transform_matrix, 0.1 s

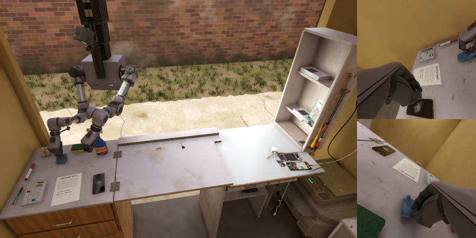R 599 -186 58, 4 5 -100, 98 17 5, 0, tips 16 42 123, 21 56 125, 5 53 124, -12 43 56, -28 40 51. L 701 97 211, 0 0 -100, -75 66 0, 0, tips 14 -43 124, 21 -53 126, 5 -51 125, -12 -41 60, -27 -39 55. Base. Camera 1619 662 1086, -82 -3 -57, -4 100 0
right matrix: -0.167 0.985 0.043 0.599 0.985 0.165 0.048 -0.186 0.040 0.051 -0.998 0.058; gripper: 0.000; thumb: 0.016 0.042 0.123; index: 0.021 0.056 0.125; middle: 0.005 0.053 0.124; ring: -0.012 0.043 0.056; little: -0.028 0.040 0.051
left matrix: -0.658 -0.753 -0.001 0.701 -0.753 0.658 0.000 0.097 0.001 0.000 -1.000 0.211; gripper: 0.000; thumb: 0.014 -0.043 0.124; index: 0.021 -0.053 0.126; middle: 0.005 -0.051 0.125; ring: -0.012 -0.041 0.060; little: -0.027 -0.039 0.055
base: 0.000 0.000 0.000

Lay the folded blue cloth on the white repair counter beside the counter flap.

right matrix: -0.166 0.986 0.020 0.608 0.986 0.166 0.021 -0.185 0.017 0.023 -1.000 0.073; thumb: 0.017 0.054 0.118; index: 0.020 0.049 0.122; middle: 0.005 0.048 0.122; ring: -0.012 0.042 0.056; little: -0.027 0.040 0.051
left matrix: -0.658 -0.753 -0.001 0.701 -0.753 0.658 0.000 0.097 0.001 0.001 -1.000 0.211; thumb: 0.015 -0.046 0.123; index: 0.021 -0.049 0.125
